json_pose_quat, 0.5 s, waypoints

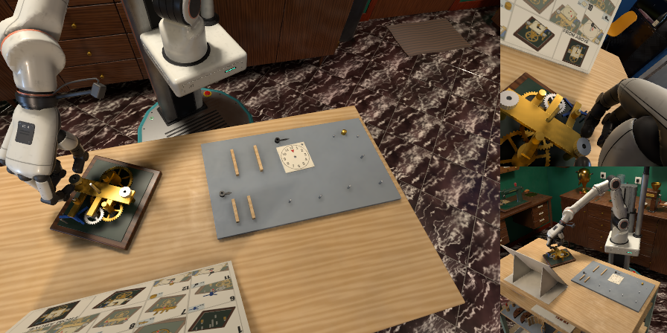R 423 -465 65, 1 0 -100, 67 -74 1, 15, tips 20 40 154, 28 90 156, 9 64 102, -14 59 91, -31 58 81. Base. Camera 870 -301 661, -38 30 -87, 55 83 5
{"arm": {"position": [0.423, -0.465, 0.065], "rotation": [0.003, 0.932, 0.362, 0.006], "gripper": 0.015, "thumb": [0.020, 0.040, 0.154], "index": [0.028, 0.090, 0.156], "middle": [0.009, 0.064, 0.102], "ring": [-0.014, 0.059, 0.091], "little": [-0.031, 0.058, 0.081]}, "base": [0.000, 0.000, 0.000]}

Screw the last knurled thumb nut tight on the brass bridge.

{"arm": {"gripper": 0.000, "thumb": [0.011, 0.052, 0.153], "index": [0.037, 0.077, 0.155], "middle": [0.009, 0.064, 0.101], "little": [-0.030, 0.058, 0.080]}}
